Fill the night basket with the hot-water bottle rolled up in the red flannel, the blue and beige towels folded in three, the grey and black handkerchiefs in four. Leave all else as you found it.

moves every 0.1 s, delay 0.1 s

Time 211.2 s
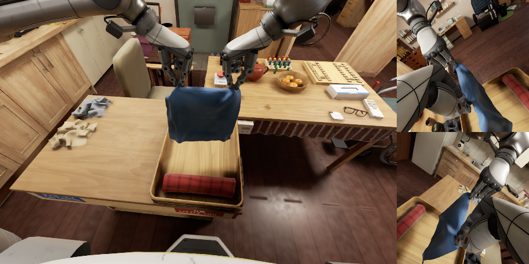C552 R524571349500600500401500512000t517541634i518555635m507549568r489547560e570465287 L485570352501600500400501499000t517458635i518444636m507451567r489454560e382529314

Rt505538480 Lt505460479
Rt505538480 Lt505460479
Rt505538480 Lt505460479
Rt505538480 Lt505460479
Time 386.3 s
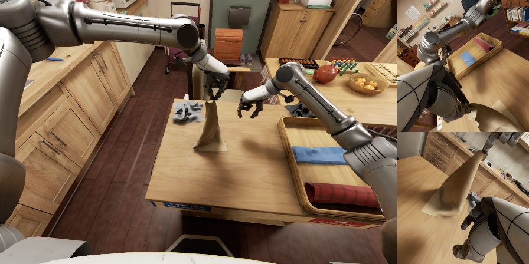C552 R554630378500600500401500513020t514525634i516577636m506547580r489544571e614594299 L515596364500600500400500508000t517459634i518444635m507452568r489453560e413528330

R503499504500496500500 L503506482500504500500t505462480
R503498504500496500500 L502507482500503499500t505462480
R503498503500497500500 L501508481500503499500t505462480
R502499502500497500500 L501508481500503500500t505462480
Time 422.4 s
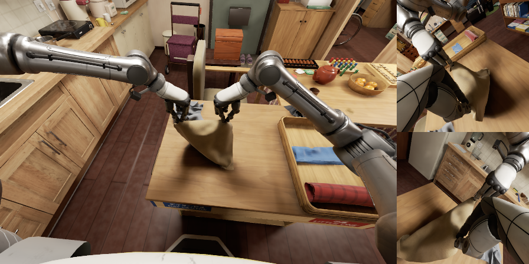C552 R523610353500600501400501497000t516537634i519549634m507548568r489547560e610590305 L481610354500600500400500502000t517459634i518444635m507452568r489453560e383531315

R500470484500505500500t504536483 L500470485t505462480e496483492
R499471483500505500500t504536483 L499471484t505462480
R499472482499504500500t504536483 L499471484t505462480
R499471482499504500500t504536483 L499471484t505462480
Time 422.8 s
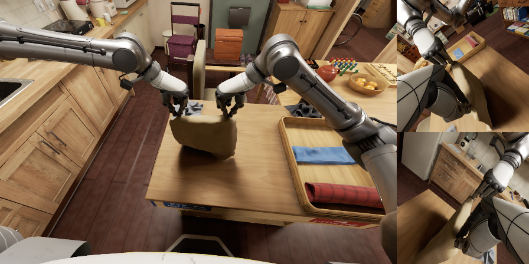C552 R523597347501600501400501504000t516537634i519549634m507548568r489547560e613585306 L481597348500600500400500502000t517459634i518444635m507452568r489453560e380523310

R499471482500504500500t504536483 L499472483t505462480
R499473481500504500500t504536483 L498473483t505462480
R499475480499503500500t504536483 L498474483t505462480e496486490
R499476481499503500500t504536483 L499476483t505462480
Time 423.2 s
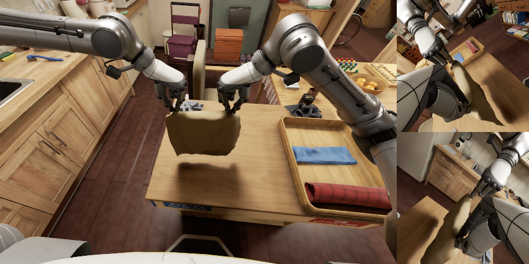C552 R522585339501600501401501510000t516537634i519549634m507548568r489547560e615579307 L480585341500600500400500502000t517459634i518444635m507452568r489453560e378517305

R499479483t504536483 L499479485t505462480
R499483485500501500500t504536483 L499483488t505462480
R499488489500502500500t504536483 L499488490t505462480
R500492492t504536483 L499492493t505462480
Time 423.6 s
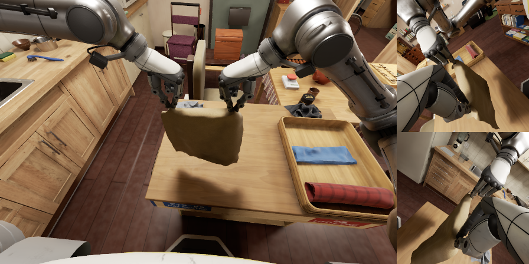C552 R522577332501600501401501513000t516537634i519549634m507548568r489547560e616574308 L479577336500600500400500502000t517459634i518444635m507452568r489453560e376513302

R501495496t504536483 L500495496t505462480
R500498498t504536483 Lt505462480
Rt504536483 Lt505462480
Rt504536483 Lt505462480
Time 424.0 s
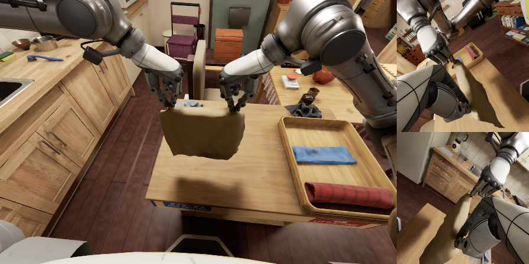C552 R522576331501600501401501514000t516537634i519549634m507548568r489547560e616573308 L479575335500600500400500502000t517459634i518444635m507452568r489453560e376513301

Rt504536483 Lt505462480
Rt504536483 Lt505462480
Rt504536483 Lt505462480
Rt504536483 Lt505462480
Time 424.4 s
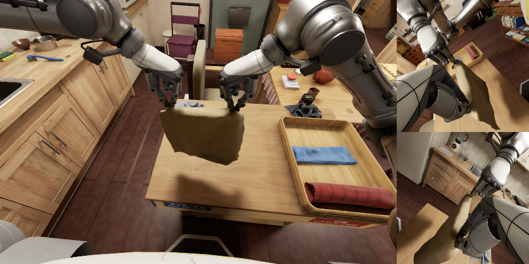C552 R522576331501600501401501514000t516537634i519549634m507548568r489547560e616573308 L479575335500600500400500502000t517459634i518444635m507452568r489453560e376513301

Rt504536483 Lt505462480
Rt504536483 Lt505462480
Rt504536483 Lt505462480
Rt504536483 Lt505462480
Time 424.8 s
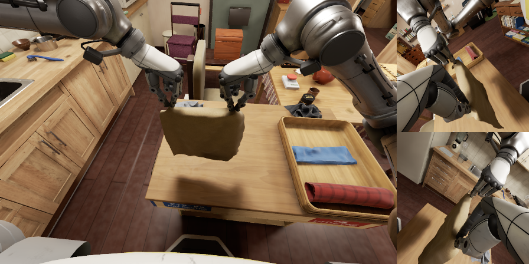C552 R522576331501600501401501514000t516537634i519549634m507548568r489547560e616573308 L479575335500600500400500502000t517459634i518444635m507452568r489453560e376513301

Rt504536483 Lt505462480
Rt504536483 Lt505462480
Rt504536483 Lt505462480
Rt504536483 Lt505462480
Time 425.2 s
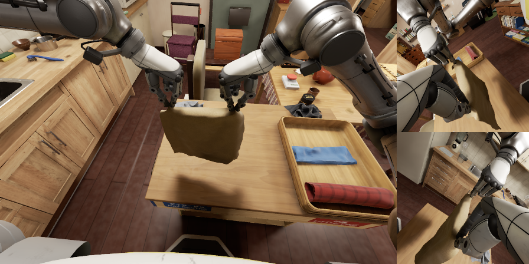C552 R522576331501600501401501514000t516537634i519549634m507548568r489547560e616573308 L479575335500600500400500502000t517459634i518444635m507452568r489453560e376513301

Rt504536483 Lt505462480
Rt504536483 Lt505462480
Rt504536483 Lt505462480
Rt504536483 Lt505462480
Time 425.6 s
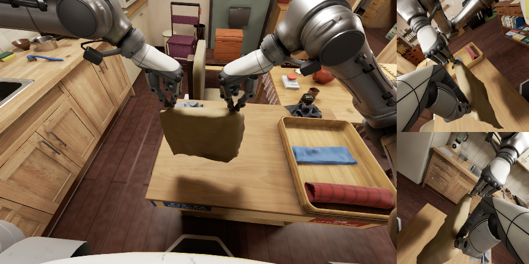C552 R522576331501600501401501514000t516537634i519549634m507548568r489547560e616573308 L479575335500600500400500502000t517459634i518444635m507452568r489453560e376513301

Rt504536483 Lt505462480
Rt504536483 Lt505462480
Rt504536483 Lt505462480
Rt504536483 Lt505462480
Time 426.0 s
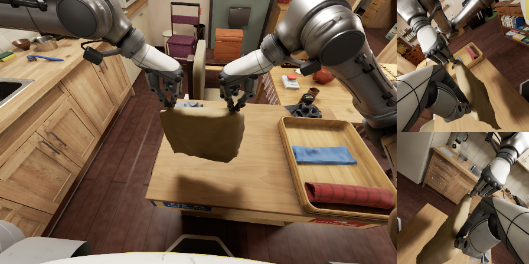C552 R522576331501600501401501514000t516537634i519549634m507548568r489547560e616573308 L479575335500600500400500502000t517459634i518444635m507452568r489453560e376513301

Rt504536483i507467478 Lt505462480
Rt504536483 Lt505462480
Rt504536483 Lt505462480
Rt504536483 Lt505462480
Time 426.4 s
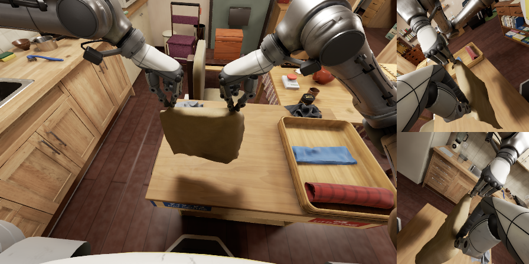C552 R522576331501600501401501514000t516537634i519549634m507548568r489547560e616573308 L479575335500600500400500502000t517459634i518444635m507452568r489453560e376513301

Rt504536483 Lt505462480
Rt504536483 Lt505462480
Rt504536483 Lt505462480
Rt504536483 Lt505462480
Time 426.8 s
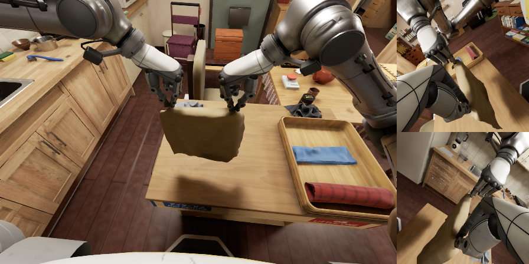C552 R522576331501600501401501514000t516537634i519549634m507548568r489547560e616573308 L479575335500600500400500502000t517459634i518444635m507452568r489453560e376513301

Rt504536483 Lt505462480
Rt504536483 Lt505462480 B500497500
Rt504536483 Lt505462480 B500492500
Rt504536483 Lt505462480 B500484500
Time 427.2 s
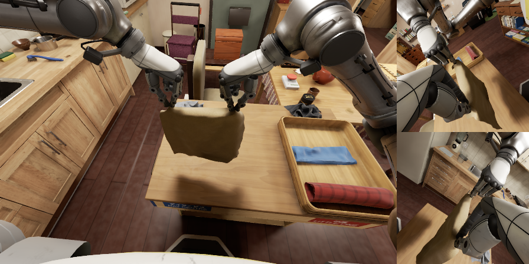C552 R522576331501600501401501514000t516537634i519549634m507548568r489547560e617573308 L479575335500600500400500502000t517459634i518444635m507452568r489453560e377513301

Rt504536483 L503499498t505462480 B500476500
Rt504536483 Lt505462480 B500468500
Rt504536483 Lt505462480 B500461500
Rt504536483 Lt505462480 B500454500
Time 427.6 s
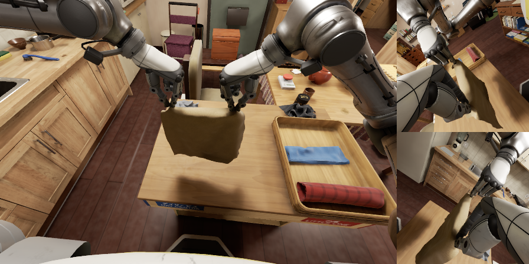C552 R522576331501600501401501514000t516537634i519549634m507548568r489547560e619573308 L480575335500600500400500502000t517459634i518444635m507452568r489453560e379513301

Rt504536483 Lt505462480 B500449500
Rt504536483 Lt505462480 B500444500
Rt504536483 Lt505462480 B500439500
Rt504536483 Lt505462480 B500435501
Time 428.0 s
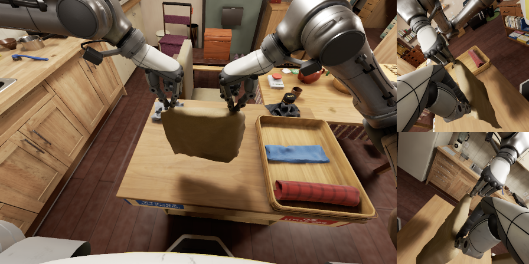C552 R522576331501600501401501514000t516537634i519549634m507548568r489547560e620573308 L479575335500600500400500502000t517459634i518444635m507452568r489453560e380513301

Rt504536483 Lt505462480 B500433500
Rt504536483 Lt505462480 B500430500
Rt504536483 Lt505462480 B500429500
Rt504536483 Lt505462480 B500429500
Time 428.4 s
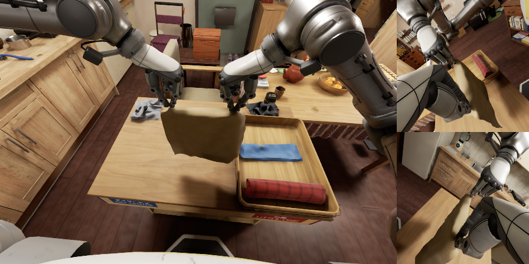C552 R522576331501600501401501514000t516537634i519549634m507548568r489547560e620573308 L479575335500600500400500502000t517459634i518444635m507452568r489453560e380513301

Rt504536483 Lt505462480 B500430500
Rt504536483 Lt505462480 B500431500
Rt504536483 Lt505462480 B500433500
Rt504536483 Lt505462480 B500436500
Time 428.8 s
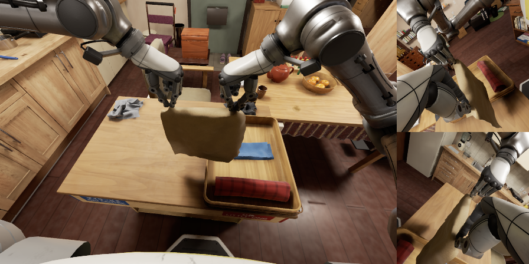C552 R522576331501600501401501514000t516537634i519549634m507548568r489547560e619573308 L479575335500600500400500502000t517459634i518444635m507452568r489453560e379513301

Rt504536483 Lt505462480 B500440500
Rt504536483 Lt505462480 B500445500
Rt504536483 Lt505462480 B500451500
Rt504536483 Lt505462480 B500457500
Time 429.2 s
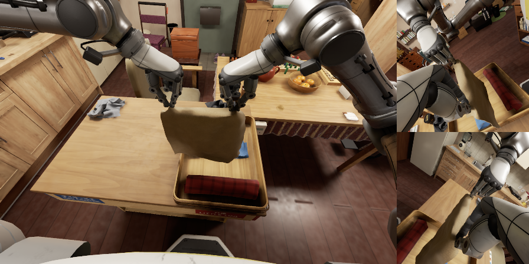C552 R522576331501600501401500514000t516537634i519549634m507548568r489547560e618573308 L479575335500600500400500502000t517459634i518444635m507452568r489453560e377513301

Rt504536483 Lt505462480 B500463500
Rt504536483 Lt505462480 B500470500
Rt504536483 Lt505462480 B500478500
Rt504536483 Lt505462480 B500486500
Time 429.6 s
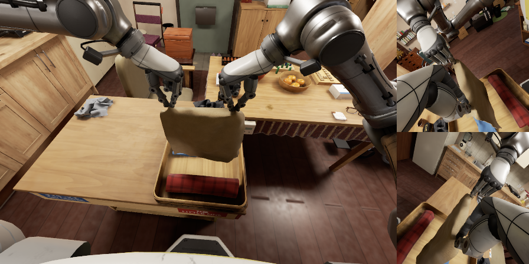C552 R521576331500600501401500514000t516537634i519549634m507548568r489547560e616573308 L479575335500600500400500502000t517459634i518444635m507452568r489453560e375513301

Rt504536483 Lt505462480
Rt504536483 Lt505462480
R498499499t504536483 Lt505462480
Rt504536483 Lt505462480
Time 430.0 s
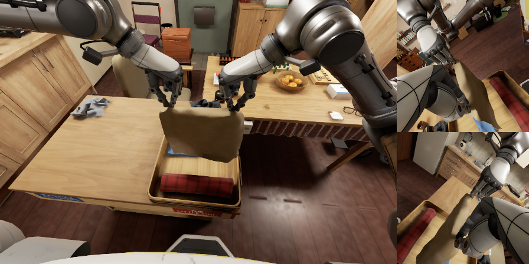C552 R522576331501600501401501514000t516537634i519549634m507548568r489547560e616573308 L479575335500600500400500502000t517459634i518444635m507452568r489453560e375513301

Rt504536483 Lt505462480
Rt504536483 Lt505462480
Rt504536483 Lt505462480
Rt504536483 Lt505462480
